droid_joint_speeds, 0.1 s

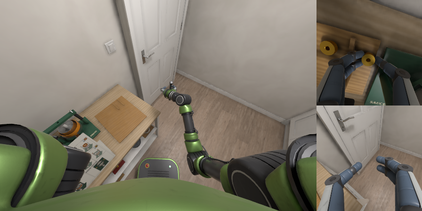R joints -12 5 109 38 -56 71, 660 -56 239, 87 3 -49, 5 -100 1, 33, tips 0 -26 145, 12 24 147, -12 25 146. L joints 81 41 36 39 -87 68, 250 802 27, 2 7 -100, 91 -41 -1, 23, tips 0 20 145, 12 -20 147, -12 -20 146. Torso joints 698. Base. Head 2 58. Camera 101 5 869, 53 2 -85, 3 -100 0

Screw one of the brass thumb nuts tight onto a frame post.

[0.00, 0.00, 0.00, 0.00, 0.00, 0.00, 0.74, 0.000, 0.000, 0.000, 0.000, 0.000, 0.000, 0.000, 0.000, 0.000, 0.02, -0.09, 0.35, -0.01, -0.21, 0.14, 0.95, 0.000, 0.000, 0.000, 0.000, 0.000, 0.000, 0.000, 0.000, 0.000, 0.000, 0.000, 0.000, 0.00, 0.00, 0.00]
